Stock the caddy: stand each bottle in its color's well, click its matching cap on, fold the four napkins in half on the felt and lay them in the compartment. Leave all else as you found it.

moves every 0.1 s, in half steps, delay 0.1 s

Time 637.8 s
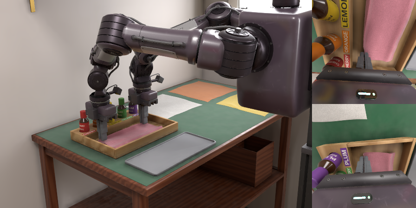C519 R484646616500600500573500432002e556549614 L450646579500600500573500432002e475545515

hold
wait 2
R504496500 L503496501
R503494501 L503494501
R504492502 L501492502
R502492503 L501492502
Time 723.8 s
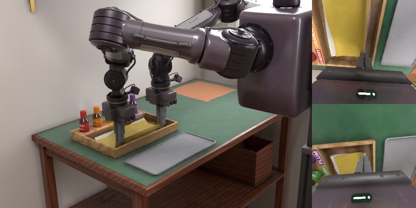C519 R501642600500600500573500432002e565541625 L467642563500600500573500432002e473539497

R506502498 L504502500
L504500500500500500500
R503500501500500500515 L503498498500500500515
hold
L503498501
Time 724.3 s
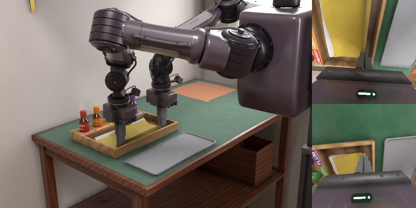C519 R502643600500600500573500432002e565541625 L467643563500600499574500432002e473539497

hold
L503498501
hold
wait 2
R503490498 L504490500
R503482498500500500509 L503482498500500500509
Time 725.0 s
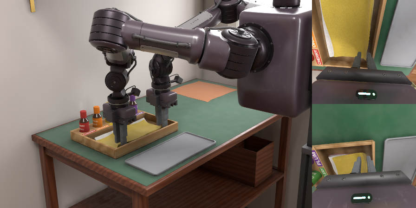C519 R502643600500600500573500432017e565541625 L467642563500600499574500432017e473539497

R506474498 L505474497
R510468496500500500517 L507468496500500500517
R508464495 L508462497
R507462496500500500518 L507462496500500500521
R504468500 L503468498
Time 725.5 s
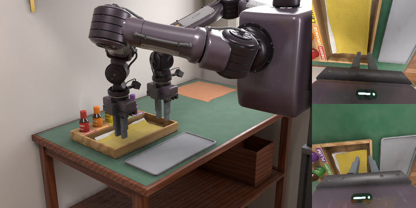C519 R503635599500600500573500432038e567536626 L468634562500600500574500432035e474536494

R503478501 L504478500
R503490501 L503488501
R503496501
hold
hold
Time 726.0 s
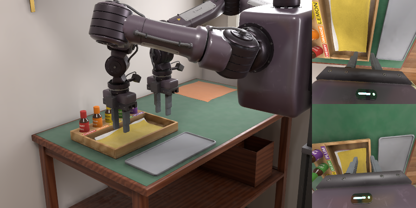C519 R503631599501600500573499432038e567534626 L468631562500600500574500432038e474534493

hold
R510498515 L510498505
R517500534500502500503 L517498513500502500500e501496521
R524500553 L523498518e502494525
R528500565501500502504 L528496522e502496525
R530500573501502502500 L532496525
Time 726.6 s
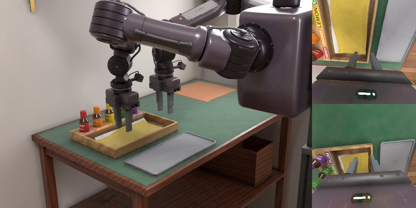C519 R506631608500600500572500431042e573533632 L472631565500600499573499432038e474533497

R534500576500502500503 L533496526501502502500
R532500577 L532498525
R532502577500502500505 L533498526500502500500
R533504578 L533498526
R533506578500500500508 L533496526
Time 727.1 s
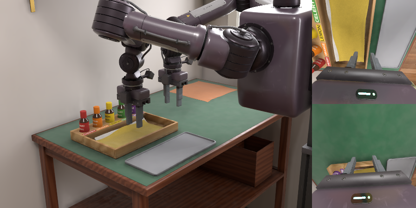C519 R515632630500600500571500430050e585533640 L480630572500600500572500431038e475533505

R532508577 L533496526500502500500
R532510577501500502508 L532498525
R532510577 L527498521
R531510575500500500508 L522496517e506498525
R531512575e515522512 L516498511e505496518
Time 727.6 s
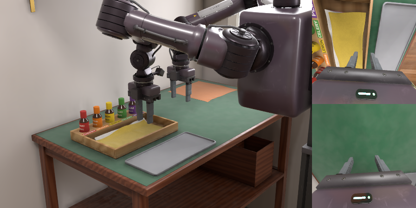C519 R523634652499600500571500430072e593535645 L488630579500600499571500430038e476533512

R531512575502500499509 L510498508e504498514
R531512575e508524509
R531510575500500500508e508528509 L502498499
R531510575
R531510575501500502508
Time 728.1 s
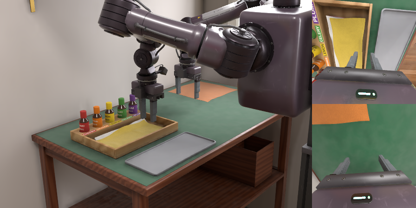C519 R532638673500600499571500430091e597541648 L490630581500600499571500430038e477533513

R531510575
R533512574502502499508
R530510573
R529512572 L501500497
R524520556
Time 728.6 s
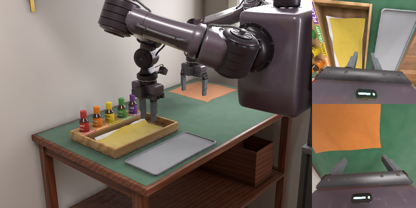C519 R540642695500600500571500429107e594546647 L490629581500600499571500430038e477533513

R518528539 L501500497500502500500
R511526521
R505520508
R504510502
hold
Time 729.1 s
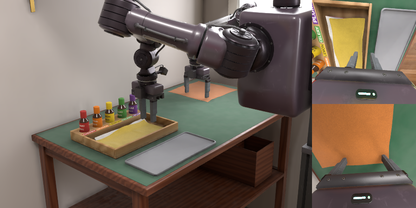C519 R543649704500600500571500430107e589554646 L490630581500600499571500429038e477533513

hold
hold
L502498499
R503498493
R504498491 L500498496
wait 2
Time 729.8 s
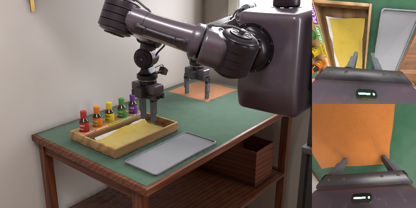C519 R543649703500600500571500429107e590553646 L490629581500600499571500429038e477533513

hold
hold
R502504496
R502508496
hold
R501500494
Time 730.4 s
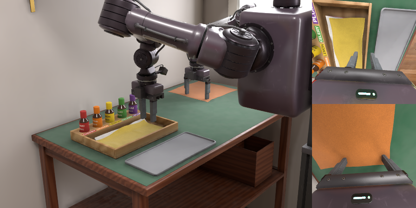C519 R543650704500600500571500429107e589554646 L490629581500600499571500429038e477533513

hold
R502502496
hold
R501504494
hold
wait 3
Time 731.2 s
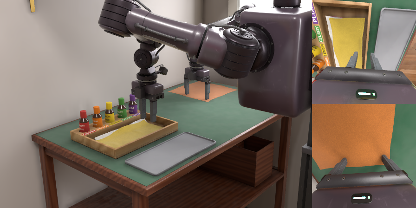C519 R543650703500600500571500429107e589554646 L490629581500600499571500429038e477533513

hold
R503502493
R502502489
R500504481500500500503
R500504474
R498502468
R499504461
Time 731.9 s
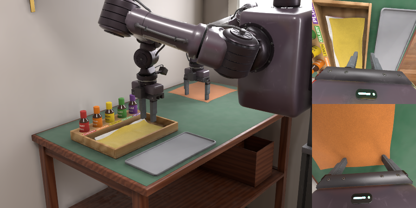C519 R543650700500600500571500430107e592552647 L490629581500600499571500429038e477533513

R498504459
R498504456
R498504456
R496504457
R496504457
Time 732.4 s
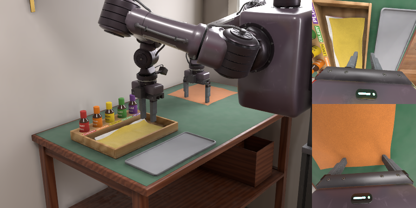C519 R542650690500600500571500430109e598548649 L490629581500600499571500429038e477533513

R495502456
R497502454
R498502456
R498502459
R498502459
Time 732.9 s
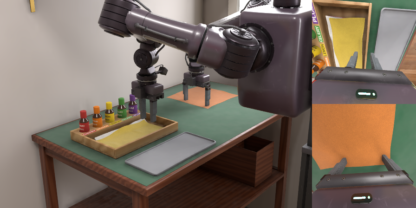C519 R540650680500600500571500430109e602546650 L490629581500600499571500429038e477533513

R496502457
R496502457
R496504457
R498504459
R496502457
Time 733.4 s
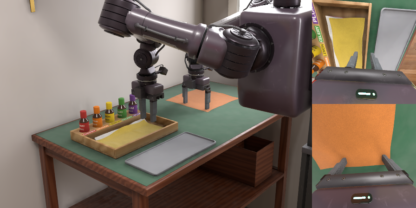C519 R539650669500600500571500430109e603546651 L490629581500600499571500429038e477533513

R496504457
R496504457
R496504457
R498504459
R499504458
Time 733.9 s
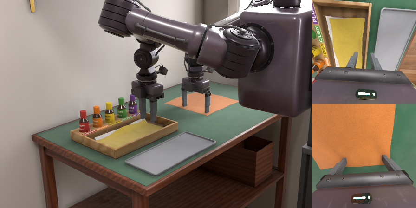C519 R538650659500600500571500430110e603546651 L490629581500600499571500429038e477533513

R498504456
R496504457
R496504457
R496504457
R496504457
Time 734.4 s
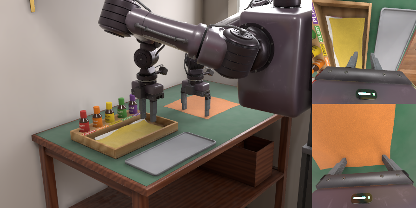C519 R537650649500600500571500430110e602546650 L490629581500600499571500429038e477533513

R496504457
R498504456
R499504458
R498502459
R496502457
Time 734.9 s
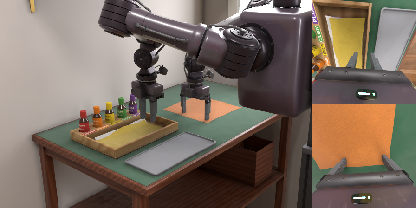C519 R535650638500600500571500430110e600546650 L490629581500600499571500429038e477533513

R496502457
R498504459
R498504459
R496504457
R496504457
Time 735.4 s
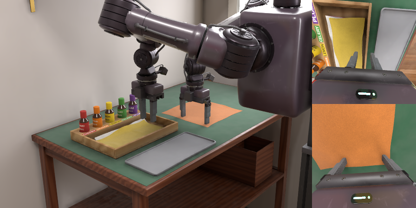C519 R534650628500600500571500430110e596547648 L490629581500600499571500429038e477533513

R498504459
R499504461
R498504463
R500504469
R499504477
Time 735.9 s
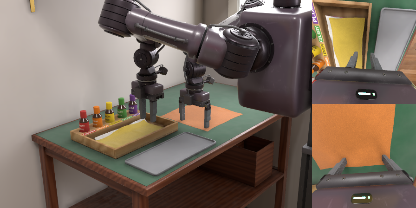C519 R533650619500600500571500430110e592548647 L490629581500600499571500429038e477533513

R500504486
hold
hold
hold
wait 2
R503490498 L509502511
